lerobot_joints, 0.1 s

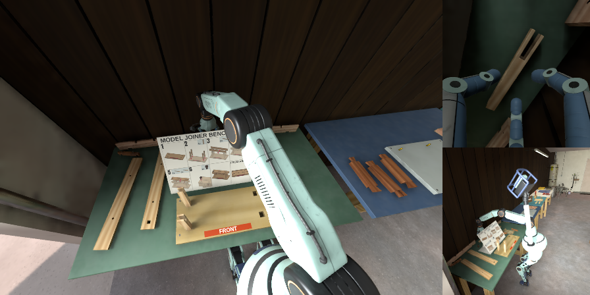R joints -14 57 51 -2 63 21, 635 166 66, 1 0 -100, 99 -10 1, 50, tips 0 -33 146, 28 17 146, -28 17 146. Torso joints 267. Base. Head -10 52. Camera 47 197 710, 61 -11 -79, -17 -99 0
{"j1.pos": -14.2, "j2.pos": 56.9, "j3.pos": 51.3, "j4.pos": -2.2, "j5.pos": 63.4, "j6.pos": 20.9, "grip.pos": 35, "thumb_x.pos": 0.0, "thumb_y.pos": -33.3, "thumb_z.pos": 146.4, "index_x.pos": 28.1, "index_y.pos": 16.5, "index_z.pos": 146.3, "middle_x.pos": -28.3, "middle_y.pos": 16.5, "middle_z.pos": 146.4, "t1.pos": 267.2, "forward.pos": 0.0, "left.pos": 0.0, "turn_left.pos": 0.0, "pan.pos": -9.9, "tilt.pos": 51.9}

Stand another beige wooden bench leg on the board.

{"j1.pos": -14.1, "j2.pos": 57.3, "j3.pos": 51.4, "j4.pos": -2.1, "j5.pos": 62.8, "j6.pos": 20.8, "grip.pos": 35, "thumb_x.pos": 0.0, "thumb_y.pos": -33.4, "thumb_z.pos": 146.4, "index_x.pos": 28.2, "index_y.pos": 16.5, "index_z.pos": 146.2, "middle_x.pos": -28.3, "middle_y.pos": 16.9, "middle_z.pos": 146.3, "t1.pos": 267.2, "forward.pos": -0.2, "left.pos": 0.0, "turn_left.pos": 0.0, "pan.pos": -9.9, "tilt.pos": 51.9}
